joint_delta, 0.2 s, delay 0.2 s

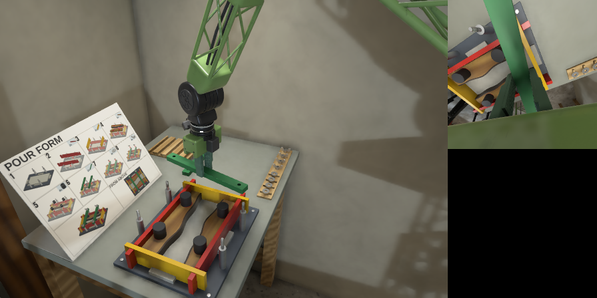R joints -2 54 97 -1 28 -11, 909 32 141, 1 -1 -100, 23 -97 1, 27. Torso joints 862. Base. Camera 308 463 663, 66 -55 -51, -65 -76 0

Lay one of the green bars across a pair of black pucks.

R478500545511460390473 B500500500
